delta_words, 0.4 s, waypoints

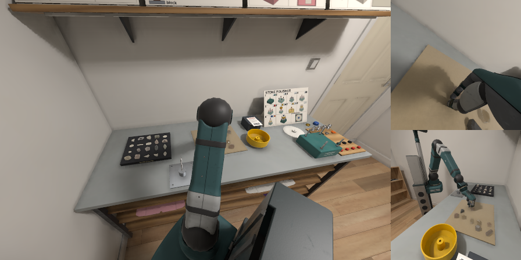R 113 657 678, 0 100 0, 20 0 98, 0, tips 15 37 124, 16 55 126, 6 43 74. Base. Head -51 39. Camera 1443, 0 63 78, 100 0 0

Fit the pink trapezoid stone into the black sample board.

R right 33 up 1 away 6 cw 3 open 1t500505499i500494499m500500499 E500500
